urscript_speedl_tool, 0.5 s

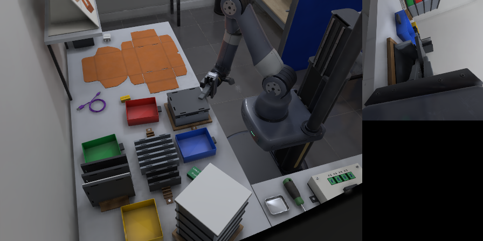R 81 893 900, -48 0 -88, 0 -100 0, 9. Base. Camera 969, 0 76 66, 100 1 0

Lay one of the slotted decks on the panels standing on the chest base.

speedl(in_tool([-0.001, -0.015, 0.003, -0.01, 0.02, 0.00]), a=5)
rq_move(255)
set_base([0.000, 0.000, 0.000])
